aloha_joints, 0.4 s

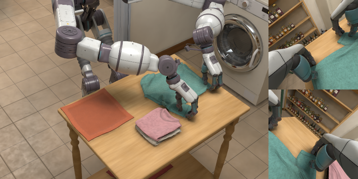R joints 130 21 -101 81 -111 52 -135, 904 79 822, 0 -1 -100, 90 43 0, 26, tips 21 35 153, 30 81 155, 6 82 154. L joints 103 57 -66 109 49 -78 58, 800 288 827, 0 0 -100, -99 -15 0, 26, tips 21 -34 153, 30 -81 155, 6 -81 155. Torso joints 282. Base. Camera 1913 -742 2073, -66 36 -66, 45 89 3
[1.803, 1.003, -1.150, 1.907, 0.858, -1.361, 1.013, 0.22, 0.021, -0.034, 0.153, 0.030, -0.081, 0.155, 0.006, -0.081, 0.155, 2.269, 0.360, -1.770, 1.420, -1.936, 0.913, -2.354, 0.22, 0.021, 0.035, 0.153, 0.030, 0.081, 0.155, 0.006, 0.082, 0.154, 0.282, 0.000, 0.000, 0.000]

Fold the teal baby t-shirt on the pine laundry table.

[1.799, 1.002, -1.151, 1.906, 0.856, -1.358, 1.013, 0.22, 0.021, -0.034, 0.153, 0.030, -0.081, 0.155, 0.006, -0.081, 0.155, 2.267, 0.360, -1.771, 1.420, -1.939, 0.911, -2.352, 0.22, 0.021, 0.035, 0.153, 0.030, 0.081, 0.155, 0.006, 0.082, 0.154, 0.282, 0.000, 0.000, 0.000]
